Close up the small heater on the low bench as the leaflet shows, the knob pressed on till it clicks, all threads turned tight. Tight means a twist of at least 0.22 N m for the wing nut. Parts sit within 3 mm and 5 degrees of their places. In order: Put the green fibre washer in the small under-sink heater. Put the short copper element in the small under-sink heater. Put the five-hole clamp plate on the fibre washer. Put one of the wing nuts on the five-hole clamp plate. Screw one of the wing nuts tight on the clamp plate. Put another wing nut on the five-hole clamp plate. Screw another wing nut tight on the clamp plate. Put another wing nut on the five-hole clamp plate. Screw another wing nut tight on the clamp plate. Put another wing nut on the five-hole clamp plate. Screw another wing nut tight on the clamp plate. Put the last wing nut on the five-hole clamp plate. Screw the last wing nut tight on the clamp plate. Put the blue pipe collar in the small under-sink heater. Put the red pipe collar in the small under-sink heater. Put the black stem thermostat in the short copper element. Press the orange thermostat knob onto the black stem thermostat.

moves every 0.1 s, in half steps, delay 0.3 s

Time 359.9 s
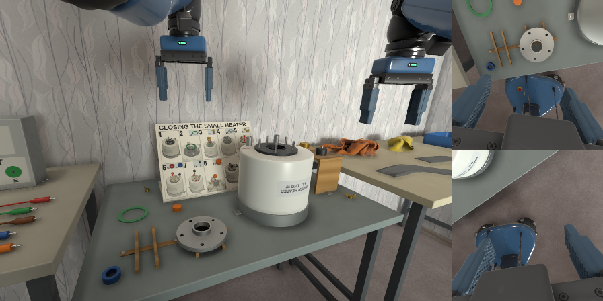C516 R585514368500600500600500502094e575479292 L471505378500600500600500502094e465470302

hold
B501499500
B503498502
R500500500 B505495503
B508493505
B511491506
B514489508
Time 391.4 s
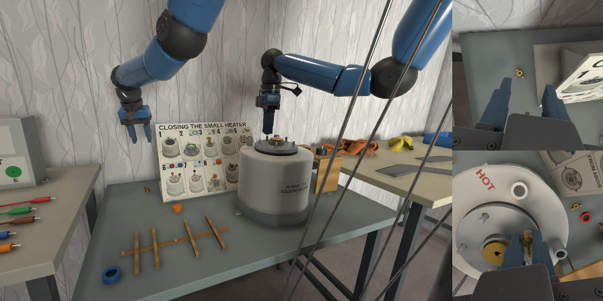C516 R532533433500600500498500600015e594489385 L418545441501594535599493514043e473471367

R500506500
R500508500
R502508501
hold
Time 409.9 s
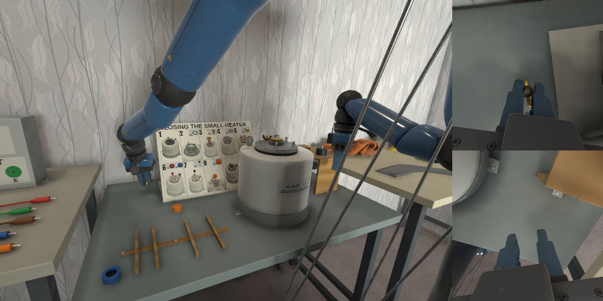C516 R596562428500600500560500580026e620524355 L417588442504594535600493507015e466495373

R500460500e500460500 L500458500e499458502
R500460500e500460500 L500458500e499458502
R500460500e500460500 L500460500e499458502
R500460500e500460500 L503460499e499458502
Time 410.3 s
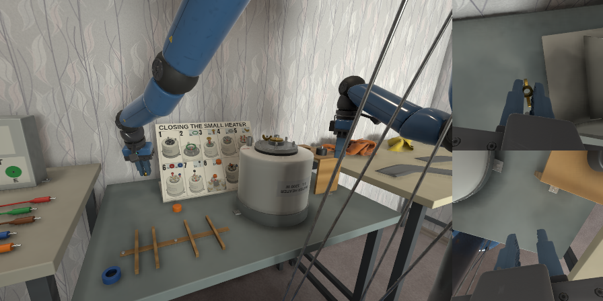C516 R596551428500600500560500580026e619515355 L417577442504594535600493507015e468488372

R500460500e500458500 L502458501e499456502
R500458500e500458500 L500456500e500458500
R501458498e500460500 L500458500e500458500
R501458498e500460500 L501460498e499458502
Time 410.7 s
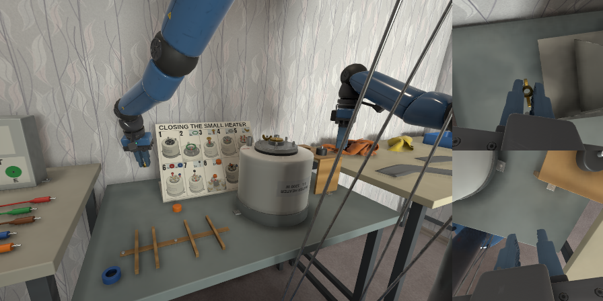C516 R595541428500600500560500580026e619504355 L418567442504594535600493507015e467476372

R500464500e501458498 L501464498e494452506
R500476500e502462496 L500474500e487444511
R500490500e501480498 L500488500e491466509
R500496500 Le496492503
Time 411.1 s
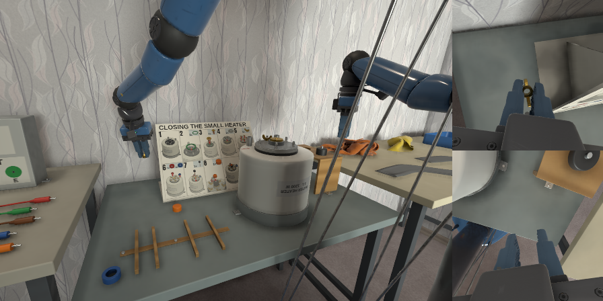C516 R596533428500600500560500580026e619497355 L418559442504594535600493507015e467469372

hold
hold
hold
L506488497498492499500
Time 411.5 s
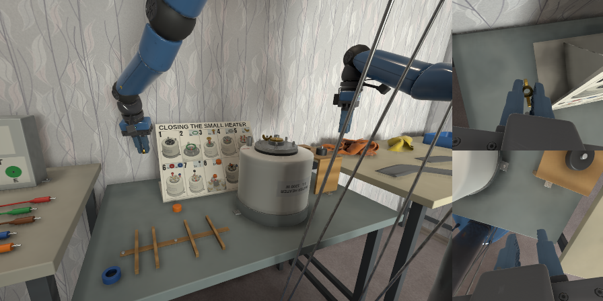C516 R596530428500600500560500580026e620491355 L418556442504594535600493507015e466461374

L515476494496482500500
L520472493495480502500
L523466492496474503500
L531454489496464503500
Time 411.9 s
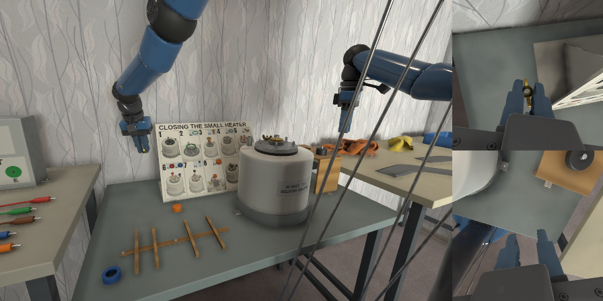C516 R595530428500600500560500580026e620491355 L418555442504594534599493509015e468464372

L537444486496456503500
L541436484496450503500
L554424480498440504500
L573416474499434506500
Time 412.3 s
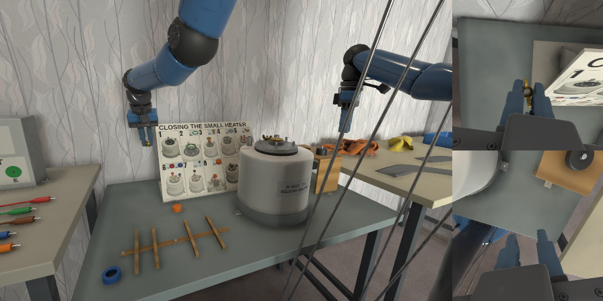C516 R596530428500600500560500580026e620491355 L423547440495595531595495530015e480476365

L592430468501442507500
L607452467502458505500
L615480465501478503500
L619500465500492500500
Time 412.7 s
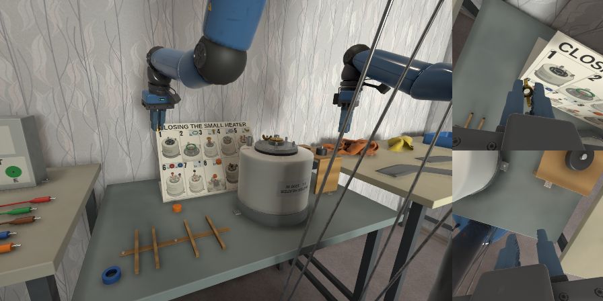C516 R595530428500600500560500580026e620491355 L436530436479595524573499568015e494485357

L621510466
L621512466
L622510464
L624510465
